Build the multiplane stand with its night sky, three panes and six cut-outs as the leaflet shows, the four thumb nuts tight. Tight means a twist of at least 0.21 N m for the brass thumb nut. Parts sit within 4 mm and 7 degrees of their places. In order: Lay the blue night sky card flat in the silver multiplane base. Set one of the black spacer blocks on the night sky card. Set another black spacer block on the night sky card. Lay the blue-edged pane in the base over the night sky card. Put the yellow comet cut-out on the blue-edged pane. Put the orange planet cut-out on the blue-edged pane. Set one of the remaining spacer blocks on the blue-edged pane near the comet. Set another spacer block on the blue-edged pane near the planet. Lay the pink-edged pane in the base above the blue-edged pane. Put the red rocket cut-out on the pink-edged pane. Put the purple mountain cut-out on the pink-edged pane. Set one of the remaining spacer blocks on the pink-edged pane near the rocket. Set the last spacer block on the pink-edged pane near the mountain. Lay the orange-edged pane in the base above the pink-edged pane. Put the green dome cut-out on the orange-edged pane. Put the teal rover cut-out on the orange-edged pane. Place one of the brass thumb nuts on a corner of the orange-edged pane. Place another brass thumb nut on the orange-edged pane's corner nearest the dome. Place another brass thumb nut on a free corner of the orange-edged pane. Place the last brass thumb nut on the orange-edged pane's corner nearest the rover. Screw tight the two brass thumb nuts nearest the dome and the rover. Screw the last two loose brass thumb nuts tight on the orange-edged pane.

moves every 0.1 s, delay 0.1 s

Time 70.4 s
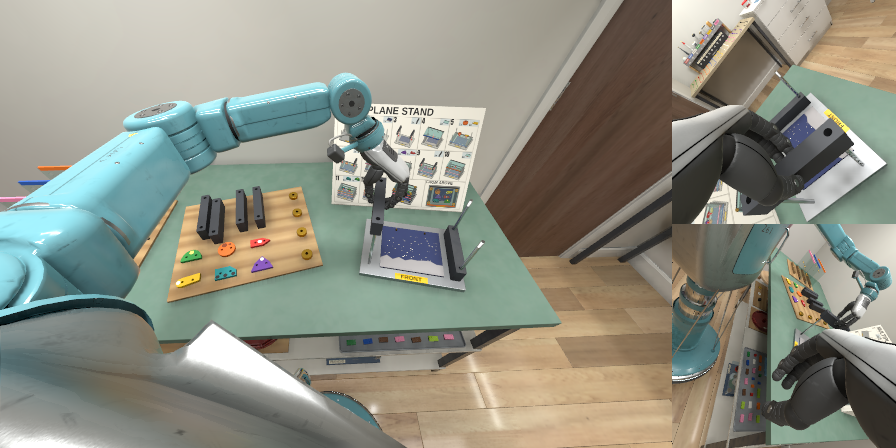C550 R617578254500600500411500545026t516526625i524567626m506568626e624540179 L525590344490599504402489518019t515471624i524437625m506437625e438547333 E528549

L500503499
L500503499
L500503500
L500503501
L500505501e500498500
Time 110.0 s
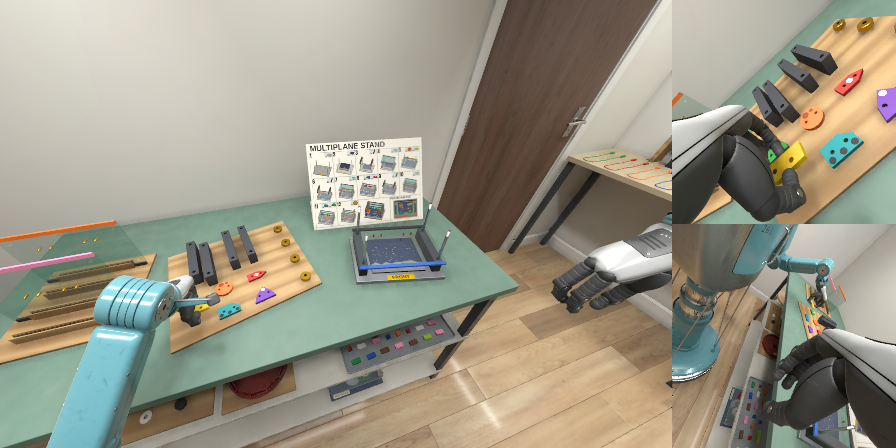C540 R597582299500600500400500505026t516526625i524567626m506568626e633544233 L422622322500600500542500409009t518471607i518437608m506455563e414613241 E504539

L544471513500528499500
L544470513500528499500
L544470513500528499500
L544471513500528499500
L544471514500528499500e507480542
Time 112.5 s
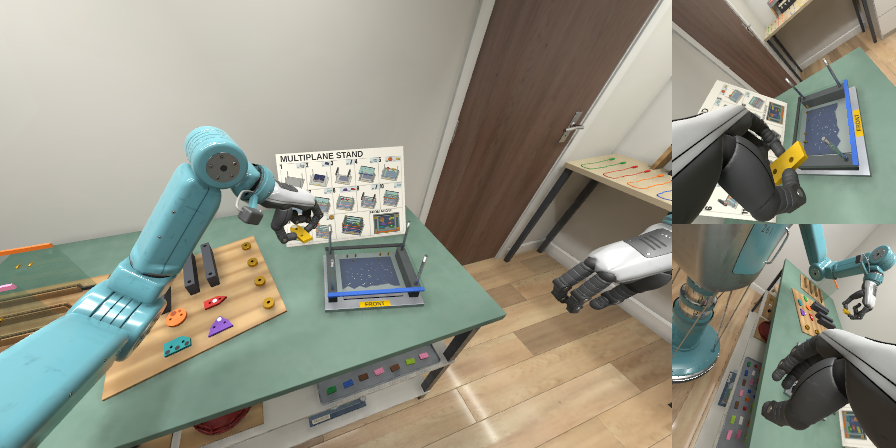C540 R597582299500600500400500505026t516526625i524567626m506568626e633543232 L482582339500600500423500436009t518471607i518437608m506455563e419581294 E504539

B517484500
B506494500
hold
hold
hold
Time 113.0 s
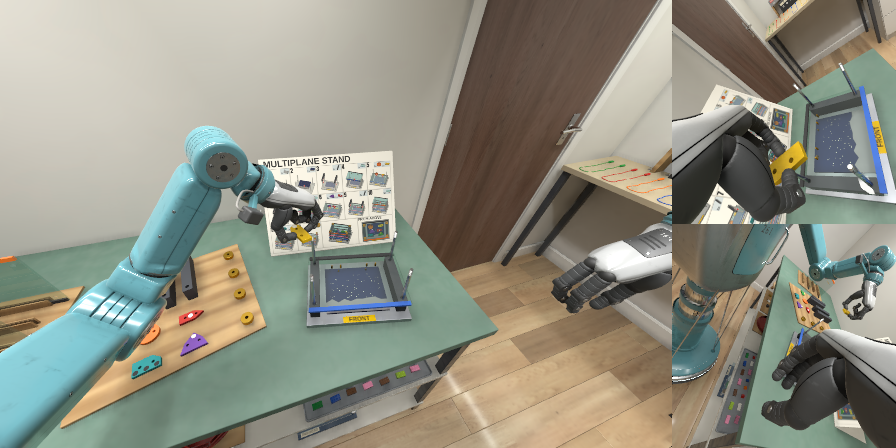C540 R597582299500600500400500505026t516526625i524567626m506568626e633544233 L482582339500600500423500436009t518470607i518437608m506455563e419581294 E504539

hold
hold
hold
L509509504500493500500
L520519508500486500500
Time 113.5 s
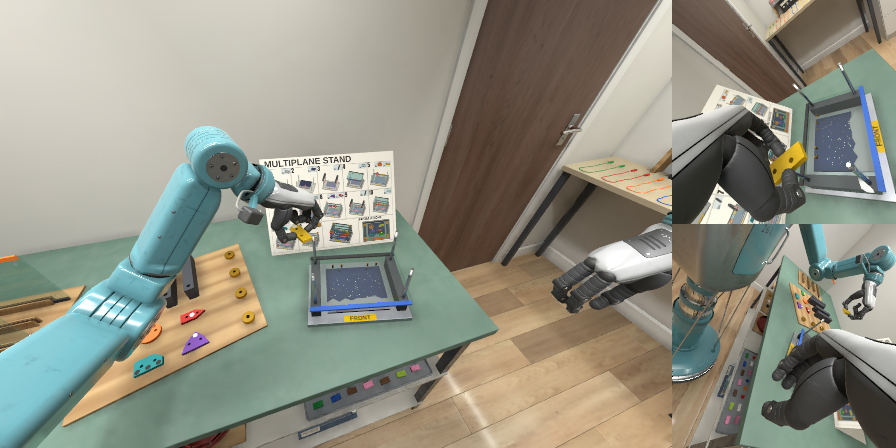C540 R597582299500600500400500505026t516526625i524567626m506568626e634544233 L482582339500600500423500436009t518470607i518437608m506455563e419581294 E504539

L530527512500479500500
L536532514500474500500
L539535515500473500500e533508500
L539536515501473500500e528499504
L538536515501472500500e531495505
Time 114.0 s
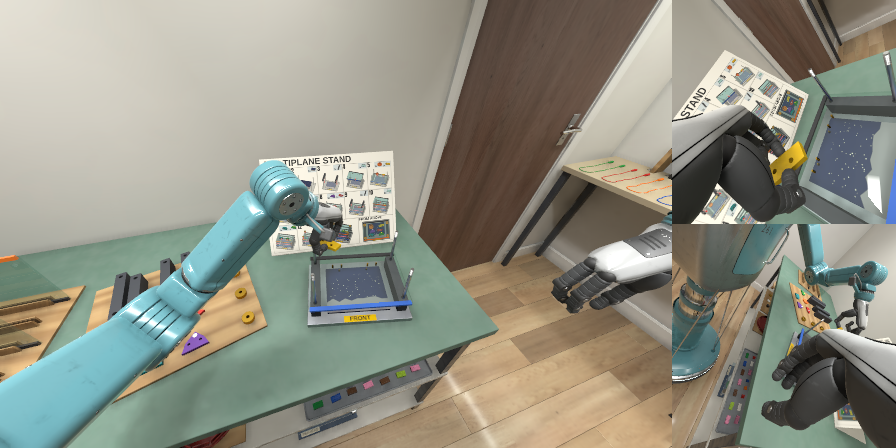C540 R597582299500600500400500505026t516526625i524567626m506568626e633544233 L498596345500600499453499412009t518470607i518437608m506455563e433586293 E504539

L538535516501472500500e542497501
L539535516501472500500e549494499
L539535514501473500500e549485501
L533530512501477499500e543479502
L524522510501482499500e537479501
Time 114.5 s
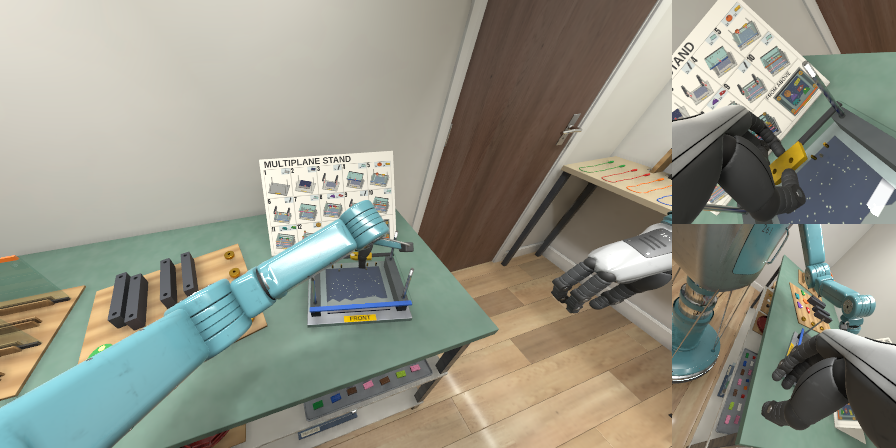C540 R597582299500600500400500505026t516526625i524567626m506568626e633544233 L518616353500600499502499400009t518470607i518437608m506455563e455582295 E504539

L512512506501490500500e522487500
L504504503501496500500
L500500501
hold
hold
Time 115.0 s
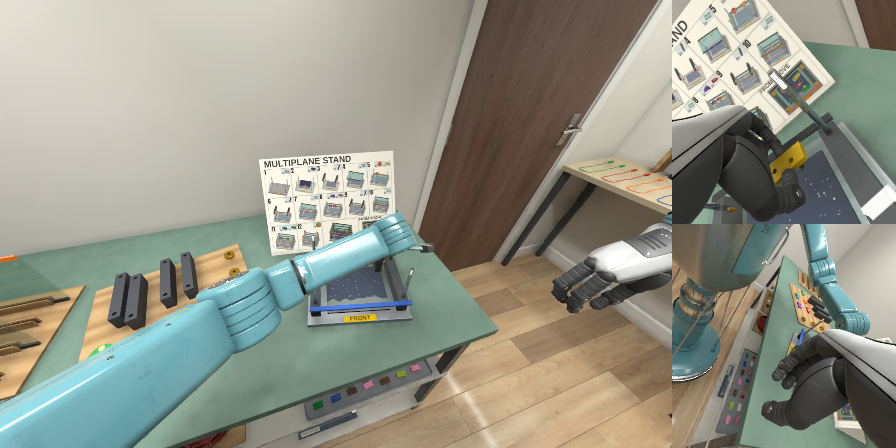C540 R597582299500600500400500505026t516526625i524567626m506568626e633543233 L525622355500600500519500402009t518470607i518437608m506455563e466576294 E504539

L500502500500501499500
L500503500499501499500e496498502
L499503501e497496503
L499502501e498496503
L500502500e497497502
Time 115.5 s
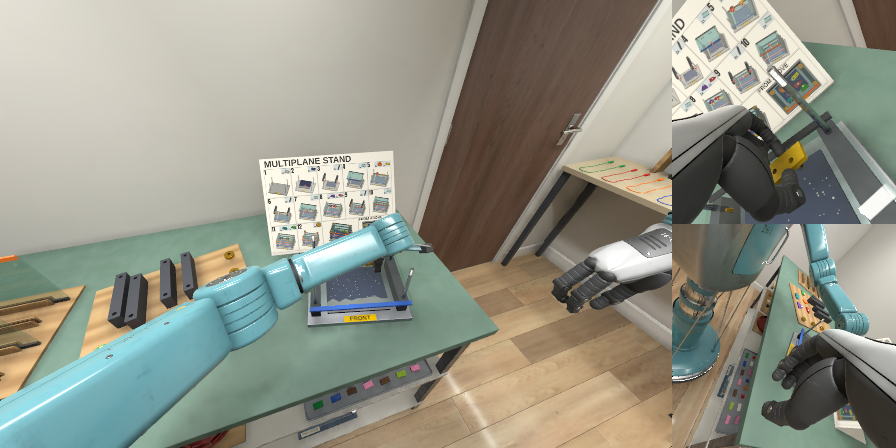C540 R597582299500600500400500505026t516526625i524567626m506568626e633544233 L525623355501600499519499402009t518470607i518437608m506455563e465575295 E504539

L500501499e497497502
Le498497502
L501500499
L501501500e500495502
L501501501e500494502
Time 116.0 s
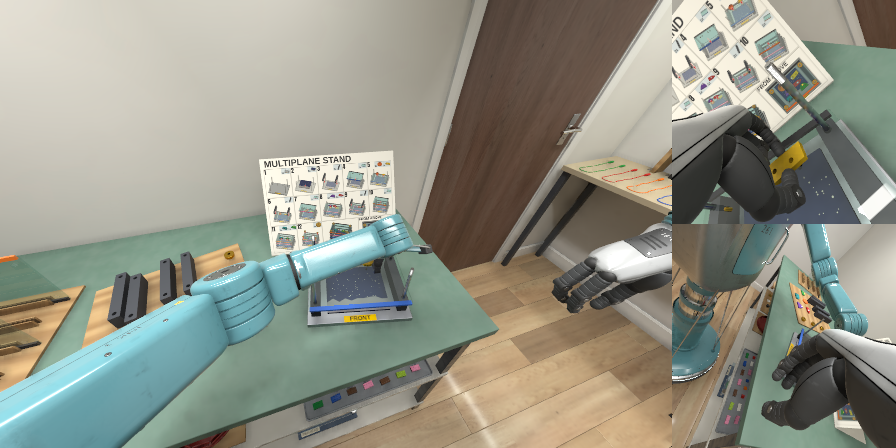C540 R597582299500600500400500505026t516526625i524567626m506568626e633543233 L525623355501600499519499402009t518470607i518437608m506455563e464574296 E504539

L499501502e498495503
Le497496502
L499502500
L500504499e499498501
L500506499e499497502
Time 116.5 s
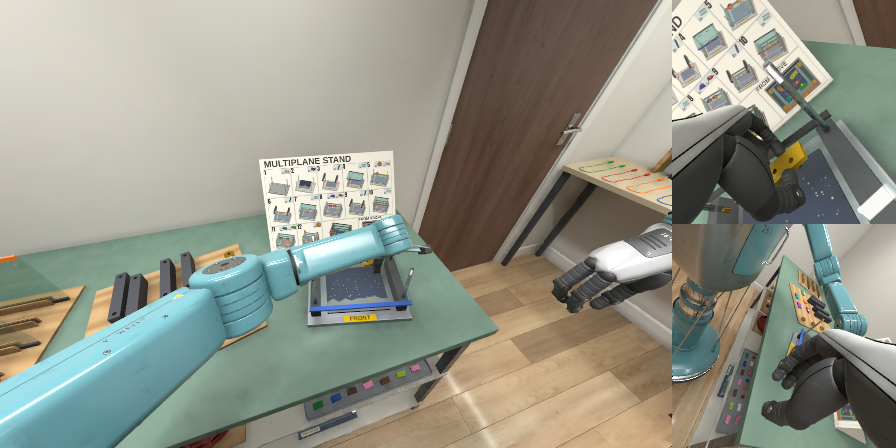C540 R597582299500600500400500505026t516526625i524567626m506568626e633543233 L525624356501600499519499402009t518470607i518437608m506455563e463572297 E504539

L500504500500501500500e499497501
L500502500e500498500
Le500499500
hold
hold
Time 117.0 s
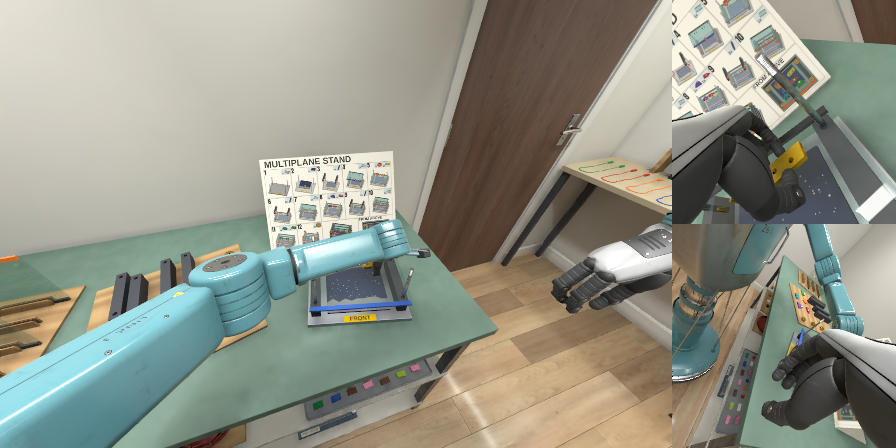C540 R597582299500600500400500505026t516526625i524567626m506568626e633544233 L525626355501600499518499402009t518470607i518437608m506455563e463571298 E504539

hold
hold
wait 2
L499500499
hold
L500500500
